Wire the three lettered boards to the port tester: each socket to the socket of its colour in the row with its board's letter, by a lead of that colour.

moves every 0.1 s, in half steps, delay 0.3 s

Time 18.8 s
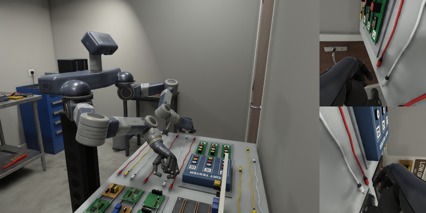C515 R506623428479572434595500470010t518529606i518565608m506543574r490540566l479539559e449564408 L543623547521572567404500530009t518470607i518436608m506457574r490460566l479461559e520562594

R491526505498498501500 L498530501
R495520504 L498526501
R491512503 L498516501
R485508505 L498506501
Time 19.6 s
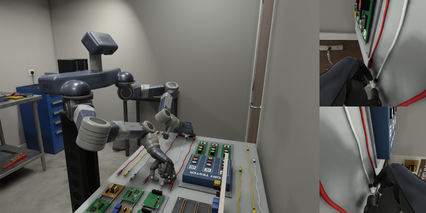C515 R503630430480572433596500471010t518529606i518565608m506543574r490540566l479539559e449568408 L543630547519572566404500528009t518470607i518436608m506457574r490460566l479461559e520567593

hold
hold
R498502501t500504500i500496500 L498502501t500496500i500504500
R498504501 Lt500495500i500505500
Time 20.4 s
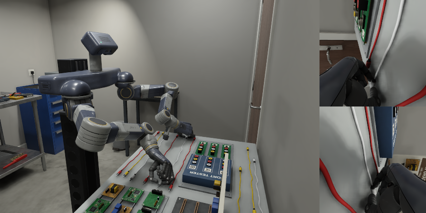C515 R502631430480572433596499471005t517533606i518563608m506543574r490540566l479539559e449568408 L543631547519572566404500528004t517467606i518439608m506457574r490460566l479461559e520568593

L498504501t500502500i500501500
Rt500502500i500495500 Lt502491495i502509495m500500498r500500499l500500499
R496506501t501502498i501496498m500500499 Lt503481487i504518487m500500497r500500497l500500497
Rt502513492i503486492m500500497r500500497l500500498 Lt504474482i505523482m500500497
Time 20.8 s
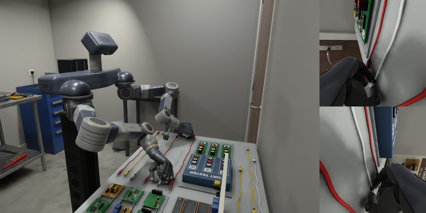C515 R502631430480572433596499471001t517535606i518559608m506543574r490540566l479539559e449568408 L543631547520572566404501528001t517465607i518442608m506457574r490460566l479461559e520568593

Rt504523484i505478484m500500497 Lm500500497r500500497l501499497
Rt505525482i506476482m500500497r500500497l501500497 Lt504473481i506525481m500500497r500500497
Rt505526482i506475482m500500497r500500497 Lm500500497r500500497l501499498
Rt505526481m500500497l501501498 Lm500500497r500500497l500500498
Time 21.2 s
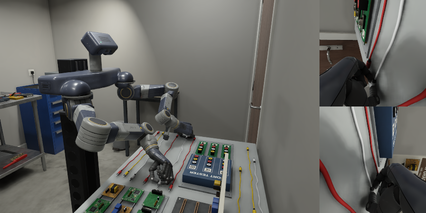C515 R502631430480572433596499471000t517536606i518558607m506543572r490540564l479539558e449568408 L543631547520572566404501528000t517464606i519442607m506457571r490460563l479461557e520568593

Ri506475481m500500497r500500497l500500498 Li506526480m500500497l501502499
Rm500500497l500500498 Lt505474480
Rm500500497r499500497l500500498
hold
Rm500500497r500501498l500501498
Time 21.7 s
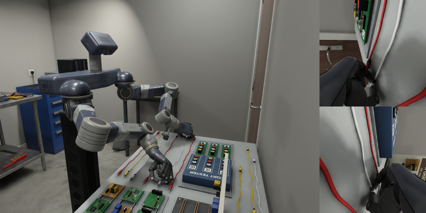C515 R502631430480572433596500471000t517536606i518558607m506543568r491540561l479540555e449568408 L543631547520572566404501528000t517464606i518442608m506457567r490460559l479460554e520568593

hold
hold
Rm500502499r499501499l500501499
hold
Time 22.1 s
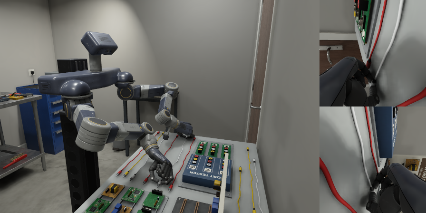C515 R502631430480572433596500471000t517537606i518558607m506543564r490540558l479540552e449568408 L543631547520572566404501528000t517464606i519442608m506457566r490460559l480462554e520568593

hold
Rr500501499l502497503
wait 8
R499498503 L497496499e501494497
R499488504504498501500 L497488497499500503500e501486497
R499474504508498497500 L497474497494500502500
R498462505511500496500 L494460496489500504500
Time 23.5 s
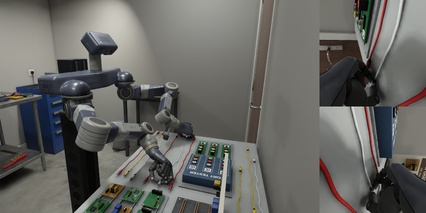C515 R502631430480572433596500471000t517537606i518558607m506545563r490542556l480538554e449568408 L543631547520572566404500528000t517464606i519442608m506457566r490460559l480462554e520568593

R500452506521502493500e468480482 L495450498479500507500
R503446508529500492500e452480479 L497446497472500510500e491488529
R511444507533500490500e450488480 L499446492468502511500e475490556
R524448506535500490500e459498485 L504448488466504512500e473494556
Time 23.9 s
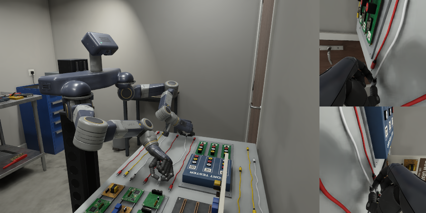C515 R502626431481575437596500472000t517536606i518558608m506545563r490542556l480538554e446566406 L543626545518576563404499528000t518464607i519442608m506457566r490460559l480462554e520564595

R538450510535500490500e473506490 L506450481464502511500e476502545
R548452515536500489500e490510495 L508452474464502511500e482510532
R557456516536500487500e503514501 L508456469466502512500e487514524
R562458518534500488500e514514503 L509460467466502512500e493516515
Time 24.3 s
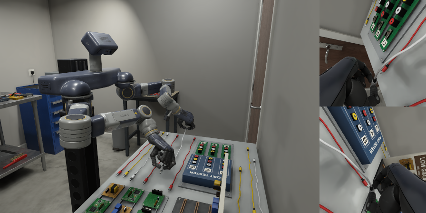C515 R506614434488591460596500472000t517536607i518558608m506545563r490542556l480538554e435564402 L543614542511591541405498530000t518464607i519442608m506457566r490460559l480462554e514562609

R564462520535500490500e524520508 L511464464464502513500
R569466520536500489500e524520508 L513466464464502513500
R570470517536500487500 L513470466464502513500
R567474516536500487500 L511476466466502512500
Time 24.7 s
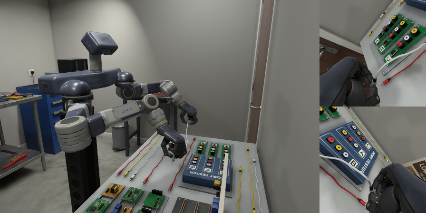C515 R518606438495598482596500472000t517536607i518558608m506545563r490542556l480538554e436566402 L544606535504598519405498531000t518464607i519442608m506457566r490460559l480462554e512564612

R567478516536500487500 L512482468465502510500
R569482516534500488500 L514486467465502510500
R569486516535500490500 L515492469464502513500
R569488516536500489500e533524522 L514496467464502513500
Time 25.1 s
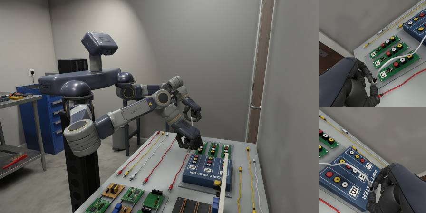C515 R534599443502600509596500472000t517536607i518558608m506545563r490542556l480538554e442570405 L547599526494599492406497534000t518464607i519442608m506457566r490460559l480462554e511570614

R567492514536502487500 L514498467466502512500
R566496517534502488500 L513502466466502512500e492546490
R565504521534500488500 L512510462464500511500e489552487
R563512527536500487500 L510518456464500511500
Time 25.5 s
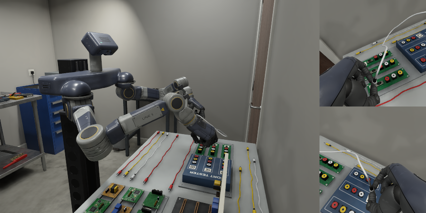C515 R550596447510593536596501472000t517536607i518558608m506545563r490542556l480538554e450576409 L550597518484593467407497536000t518464607i519442608m506457566r490460559l480462554e509581613

R556534533534502488500 L507538449466502512500
R550556538530502489500 L507558442470502511500
R536566530521500493500 L505566456480500505500
R521562516 L503562473492500501500e485538482
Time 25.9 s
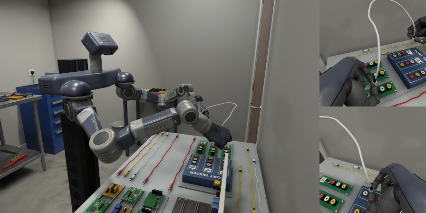C515 R565596452517579559596500472000t517536607i518558608m506545563r490542556l480538554e457583416 L553599509476579444407499537000t518464607i519442608m506457566r490460559l480462554e507592610

R507546508 L502548489
R501532502 L501532496
R499516498500502500500 L497516499
R498504501 L498504501
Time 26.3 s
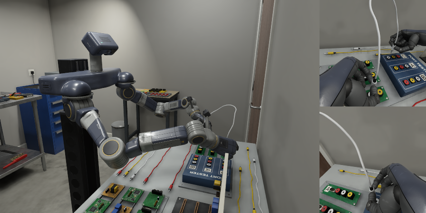C515 R574609459521568570596500472000t517536607i518558608m506545563r490542556l480538554e461593424 L555612498471568433408499539000t518464607i519442608m506457566r490460559l480462554e503605605

hold
hold
hold
hold
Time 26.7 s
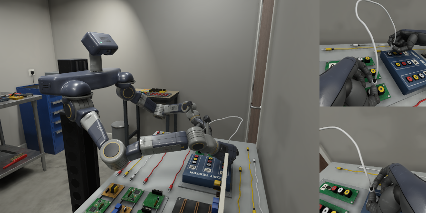C515 R574613459521568570596500471000t517536607i518558608m506545563r490542556l480538554e461596425 L555616498472568433408500539000t518464607i519442608m506457566r490460559l480462554e502607604

hold
hold
hold
hold
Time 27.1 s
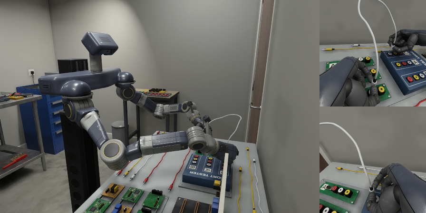C515 R574613459521568570596500471000t517536607i518558608m506545563r490542556l480538554e461595425 L555616498472568433408500539000t518464607i519442608m506457566r490460559l480462554e502607604

hold
R497498497496500499500e501492496 L497502497499500496500
R494498496493500498500e500490494 L494504494499500492500
R495500498 L494508496
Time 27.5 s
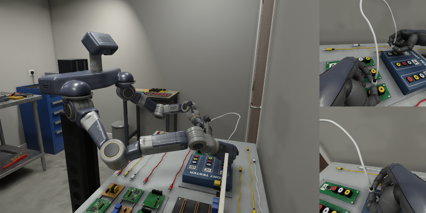C515 R574613459521568570596500471000t517536607i518558608m506545563r490542556l480538554e461595425 L555616498472568433408500539000t518464607i519442608m506457566r490460559l480462554e502607604

R497502499 L497510499499500496500
R498506501 L498514501
R498508501 L498512501
R496506501
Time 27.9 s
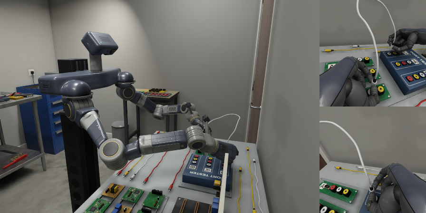C515 R574613458522570568596498471000t517536607i518558608m506545563r490542556l480538554e460594424 L555618497474569432408503539000t518464607i519442608m506457566r490460559l480462554e501608604

hold
hold
hold
R498506501 L498506501
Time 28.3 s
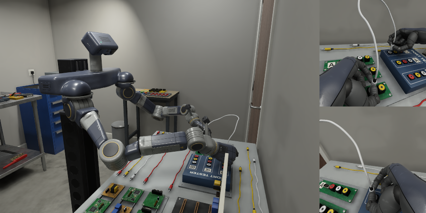C515 R574615459522570568596498471000t518536607i519558608m506545563r490542556l480538554e460595424 L555620497475569432408504539000t518464607i519442608m506457566r490460559l480462554e499610604

R498512501 L498512501
R498516501 L498514501
R498520501 L498516501
L497512499
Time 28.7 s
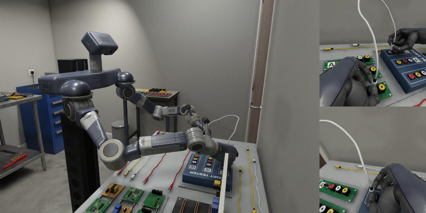C515 R574615459522570568596498471000t518536607i519558608m506545563r490542556l480538554e460595424 L555620497475569432408504539000t518464607i519442608m506457566r490460559l480462554e499610603

R498512501 L497510499503500501500
hold
hold
hold
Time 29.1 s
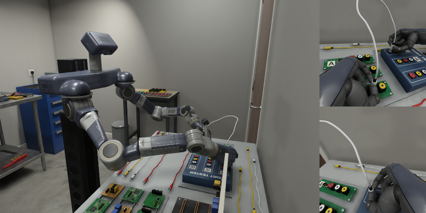C515 R574616458522570568596498471000t518536607i519558607m506545563r490542556l480538554e460596425 L555621497475569432408505538000t519464607i519442608m506457566r490460559l480462554e498611603

hold
R498504501t502521486i504481487l500500501 L497502499t502479486i504521486l500501500
R498500501t501508496i502492496l500500501 L498498501t500492496i501508496l500501500
R498498501t500499500i500501500l501500500 L498496501t500501500i500499500l500499500
R498498501498498501500t500498500i499502500l501500500 Lt500502500i500498500l500499500
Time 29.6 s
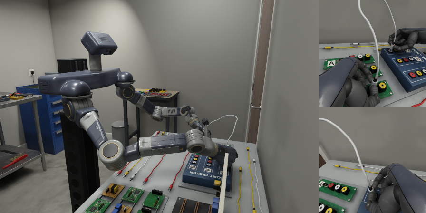C515 R574616458522570568596498471000t518536607i519558607m506545563r490542556l479538554e460596425 L555621497475569432408504538000t519464607i519442608m506457566r490460559l480462554e499611603

R498494501489494500500t500496500i499504500 L497492499509506495500t500503500i500496500
R498490501479488501500t500495500i499505500 L497488499517512488500t500504500i499495500e530464500
R501486502465482502500m500499505r500500503l500500502 L499486498529518479500t499504500m500500504r500500502l500500502
R501486502455476503500t499498500m500498507r500499504 L499482498539524473500m500500506l500500503
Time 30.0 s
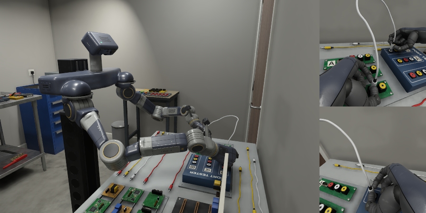C515 R574616458520572566596498473004t519534607i518560607m506545563r490542556l479538554e461595425 L555621497474571435409504540002t519466607i519440608m506457566r490460559l479461554e500609603

R501484502446470504500m500498507r500498507l500501504 L499478496545528471500m500500506r500499504
R499484504443468506500m500500506e538434518 L498480494549530470500m500500504r500500504
R499482504444470505500m500500504r500499505l500501503e535438521 L498480494548530468500r500500504l501500502
R499484503448472504500r500500502e530452525 L497480497544528469500m500499502
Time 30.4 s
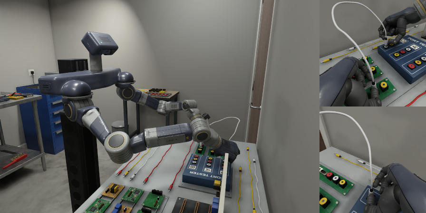C515 R574615457508590542600495492008t518530606i518563607m506543569r490541561l479538557e467585426 L555618498480590461418507557008t518470607i518437608m506457571r490460562l479462556e510596601

R497488503459478504500m500500502r500500502e523464524 L495486498536522476500
R497492503471484502500 L497490497524516485500l500500501
R499496503485492501500 L497496499512508492500
L498498501l500499501
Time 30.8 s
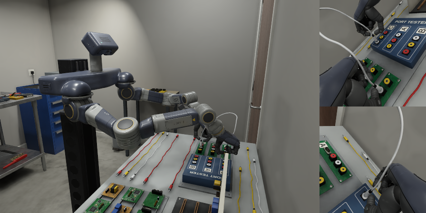C515 R574612457500600509599498513008t518530606i518563607m506543573r490540565l478539559e472576429 L556615498495600492431502572008t518470607i518436608m506457574r491460565l479462558e517584596

R498498501500500500500
L498498501500500500500
hold
hold
